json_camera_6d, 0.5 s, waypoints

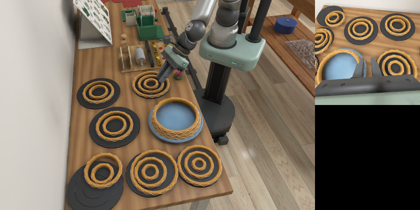R 14 -111 973, -56 73 38, -45 -66 60, 17. Camera 1621, 0 -67 -75
{"arm": {"position": [0.014, -0.111, 0.973], "rotation": [-0.690, -0.165, -0.705, -0.455, -0.659, 0.599], "gripper": 0.017}}

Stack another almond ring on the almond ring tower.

{"arm": {"position": [-0.002, -0.091, 1.045], "rotation": [-0.866, 0.057, -0.497, -0.399, -0.678, 0.617], "gripper": 0.017}}
